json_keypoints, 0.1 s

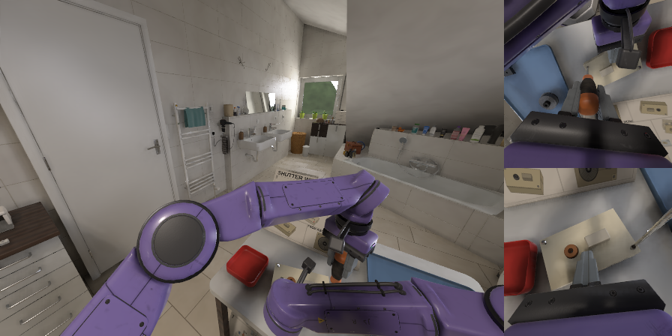R 488 -41 56, 65 -21 -73, -31 -95 -1, 0. L 477 -125 207, 0 0 -100, 68 73 0, 29. Base. Camera 137 22 589, 90 21 -38, 23 -97 0
{"right": {"points": [410.3, -16.2, 143.6, 491.4, -31.8, 55.9, 485.1, -50.8, 55.8]}, "left": {"points": [476.8, -124.7, 327.3, 493.7, -106.6, 207.3, 460.4, -142.6, 207.2]}, "base": [0.0, 0.0, 0.000]}

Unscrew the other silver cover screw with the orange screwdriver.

{"right": {"points": [413.7, -18.0, 134.3, 492.8, -33.9, 44.9, 486.5, -53.0, 45.0]}, "left": {"points": [480.0, -125.0, 328.1, 487.3, -117.8, 208.2, 473.2, -132.0, 208.1]}, "base": [0.2, 0.0, 0.000]}
